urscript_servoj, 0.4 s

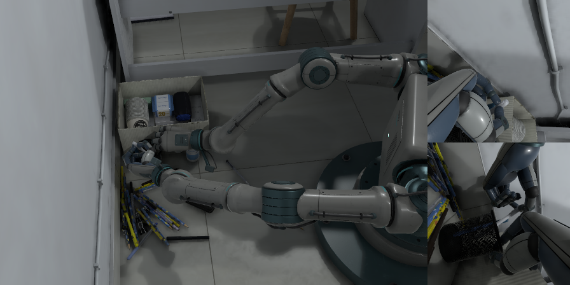R joints 100 -12 21 58 10 46 -82, 771 12 89, 69 -30 -66, 69 55 47, 0, tips 15 40 122, 17 56 121, 6 35 81, -9 30 73, -18 32 66. L joints 91 17 42 49 110 -24 -38, 811 71 154, 48 -88 6, -78 -39 49, 0, tips 18 -38 104, 20 -55 103, 7 -33 73, -8 -29 66, -17 -31 58. Torso joints 20. Camera 342 805 1190, 19 -60 -78, -96 -30 0
servoj([1.7383, -0.2154, 0.3618, 1.0076, 0.1712, 0.8038, -1.4366]) # right
rq_move(255) # right
set_thumb([0.015, 0.040, 0.122]) # right
set_index([0.017, 0.056, 0.121]) # right
set_middle([0.006, 0.035, 0.081]) # right
set_ring([-0.009, 0.030, 0.073]) # right
set_little([-0.018, 0.032, 0.066]) # right
servoj([1.5815, 0.2952, 0.7251, 0.8582, 1.9197, -0.4266, -0.6672]) # left
rq_move(255) # left
set_thumb([0.018, -0.038, 0.104]) # left
set_index([0.020, -0.055, 0.103]) # left
set_middle([0.007, -0.033, 0.073]) # left
set_ring([-0.008, -0.029, 0.066]) # left
set_little([-0.017, -0.031, 0.058]) # left
set_torso([0.020])

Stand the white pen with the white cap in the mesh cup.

servoj([1.7378, -0.2153, 0.3616, 1.0074, 0.1691, 0.8044, -1.4349]) # right
set_thumb([0.016, 0.045, 0.120]) # right
set_index([0.018, 0.053, 0.120]) # right
set_middle([0.007, 0.034, 0.082]) # right
set_ring([-0.009, 0.030, 0.072]) # right
set_little([-0.017, 0.032, 0.067]) # right
servoj([1.4575, 0.2285, 0.7044, 0.6793, 1.8167, -0.5077, -0.5165]) # left
set_thumb([0.018, -0.040, 0.103]) # left
set_index([0.020, -0.052, 0.101]) # left
set_middle([0.007, -0.032, 0.073]) # left
set_ring([-0.008, -0.030, 0.064]) # left
set_little([-0.016, -0.031, 0.059]) # left
